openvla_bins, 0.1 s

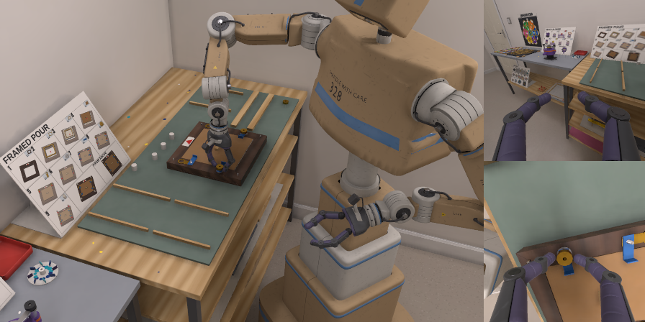R -76 16 1744, -1 79 61, -81 -36 46, 29, tips 0 -23 146, 0 23 146. L 188 193 1340, -95 31 4, -16 -60 78, 42, tips 0 30 146, 0 -29 147. Base. Camera 1937, 1 -79 -61

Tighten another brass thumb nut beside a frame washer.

128 128 128 128 128 128 48 128 131 128 128 125 128 128 128 128 128 128 128 86 128 128 128 128 128 128 128 128 128
